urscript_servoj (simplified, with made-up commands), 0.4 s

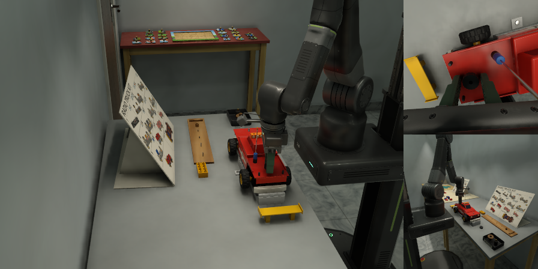R joints -37 31 122 0 27 -133, 335 128 104, 0 0 -100, -18 -98 0, 34. Torso joints 446. Base. Camera 673 1165 776, -11 -88 -47, -99 13 0
servoj([-0.6489, 0.5384, 2.1303, 0.0028, 0.4768, -2.3184])
rq_move(177)
set_torso([0.446])
set_base([0.000, 0.000, 0.0000])

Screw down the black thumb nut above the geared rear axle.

servoj([-0.6451, 0.5362, 2.1279, 0.0116, 0.4777, -2.2217])
rq_move(205)
set_base([0.000, 0.000, -0.0003])
